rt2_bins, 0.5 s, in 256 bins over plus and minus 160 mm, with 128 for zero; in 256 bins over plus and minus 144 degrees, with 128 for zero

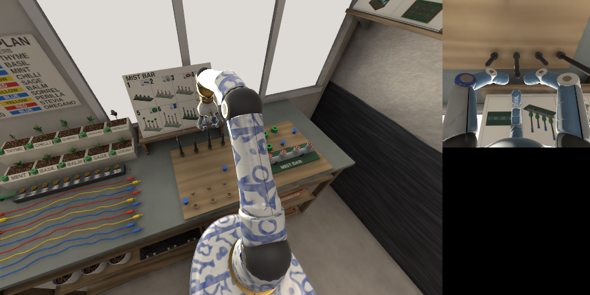R 641 -33 938, 0 0 -100, 51 86 1, 29, tips 0 -22 133, 20 11 133, -19 12 133. Base. Camera 14 125 1514, 62 -22 -75, -34 -94 0

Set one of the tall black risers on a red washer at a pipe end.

0 129 130 81 128 128 128 203 128 128 128 128 128 128 128 128 128 128 128 128
